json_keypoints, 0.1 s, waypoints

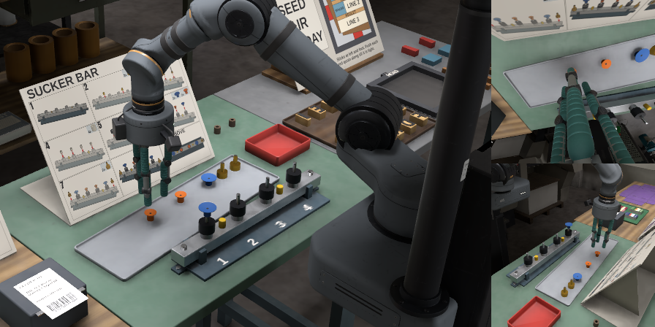R 599 116 76, -2 -1 -100, 55 -84 -1, 39. Camera -468 1064 1046, 55 -64 -53, -74 -67 5
{"arm": {"points": [601.8, 116.4, 196.3, 583.0, 140.5, 76.5, 615.3, 91.0, 76.1]}}

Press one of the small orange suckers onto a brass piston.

{"arm": {"points": [603.4, 117.5, 176.8, 586.1, 141.3, 56.8, 618.4, 92.0, 56.8]}}
